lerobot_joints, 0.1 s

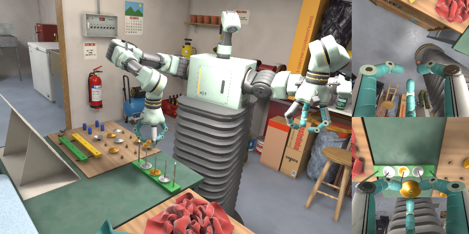R joints 106 20 -108 100 -104 90 3, 477 -55 962, -1 0 -100, -69 -73 1, 39, tips 0 -27 132, 24 13 132, -24 13 132. L joints 149 78 -120 118 -121 140 -63, 324 422 1118, 0 0 -100, 64 -77 0, 31, tips 0 23 132, 20 -12 133, -20 -12 133. Torso joints 352. Base. Camera 1163 464 1410, -80 -49 -36, -54 84 8
{"right_j1.pos": 105.8, "right_j2.pos": 19.7, "right_j3.pos": -107.9, "right_j4.pos": 100.4, "right_j5.pos": -103.7, "right_j6.pos": 90.1, "right_j7.pos": 3.4, "right_grip.pos": 27, "right_thumb_x.pos": 0.0, "right_thumb_y.pos": -26.9, "right_thumb_z.pos": 132.4, "right_index_x.pos": 24.2, "right_index_y.pos": 13.5, "right_index_z.pos": 132.1, "right_middle_x.pos": -24.0, "right_middle_y.pos": 13.5, "right_middle_z.pos": 132.1, "left_j1.pos": 148.9, "left_j2.pos": 77.9, "left_j3.pos": -120.1, "left_j4.pos": 118.3, "left_j5.pos": -120.9, "left_j6.pos": 140.2, "left_j7.pos": -63.3, "left_grip.pos": 22, "left_thumb_x.pos": 0.0, "left_thumb_y.pos": 23.2, "left_thumb_z.pos": 132.4, "left_index_x.pos": 20.3, "left_index_y.pos": -11.6, "left_index_z.pos": 133.1, "left_middle_x.pos": -20.3, "left_middle_y.pos": -11.6, "left_middle_z.pos": 133.1, "t1.pos": 351.6, "forward.pos": 0.0, "left.pos": 0.0, "turn_left.pos": 0.0}

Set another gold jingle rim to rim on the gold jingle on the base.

{"right_j1.pos": 105.0, "right_j2.pos": 16.2, "right_j3.pos": -107.1, "right_j4.pos": 97.9, "right_j5.pos": -103.6, "right_j6.pos": 90.0, "right_j7.pos": 4.7, "right_grip.pos": 17, "right_thumb_x.pos": 0.0, "right_thumb_y.pos": -24.3, "right_thumb_z.pos": 131.3, "right_index_x.pos": 19.4, "right_index_y.pos": 11.1, "right_index_z.pos": 130.1, "right_middle_x.pos": -19.2, "right_middle_y.pos": 11.2, "right_middle_z.pos": 130.1, "left_j1.pos": 148.8, "left_j2.pos": 77.8, "left_j3.pos": -120.0, "left_j4.pos": 118.4, "left_j5.pos": -120.8, "left_j6.pos": 140.1, "left_j7.pos": -63.1, "left_grip.pos": 22, "left_thumb_x.pos": 0.0, "left_thumb_y.pos": 23.0, "left_thumb_z.pos": 132.3, "left_index_x.pos": 20.3, "left_index_y.pos": -11.6, "left_index_z.pos": 133.1, "left_middle_x.pos": -20.3, "left_middle_y.pos": -11.6, "left_middle_z.pos": 133.2, "t1.pos": 351.6, "forward.pos": 0.0, "left.pos": 0.1, "turn_left.pos": 0.0}
